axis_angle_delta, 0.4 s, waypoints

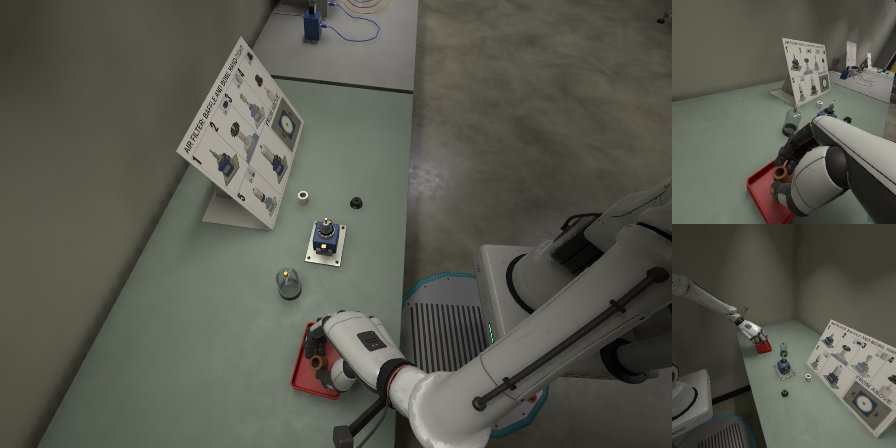R 570 204 64, 39 14 -91, 35 -94 1, 21, tips 21 46 176, 33 89 177, 8 88 177, -14 60 79, -31 59 72. Base. Camera 543 300 722, 2 -53 -85, -100 -5 1

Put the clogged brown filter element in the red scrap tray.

position: 0.1 0.0 -2.9; rotation: 0.08 -0.68 0.73 0.1; gripper: 0.6; thumb: 0.1 1.5 -0.5; index: -0.1 -0.7 -0.2; middle: 0.0 -0.7 -0.3; ring: 0.0 0.0 0.0; little: 0.1 0.0 0.0
base: 0.0 0.0 0.0
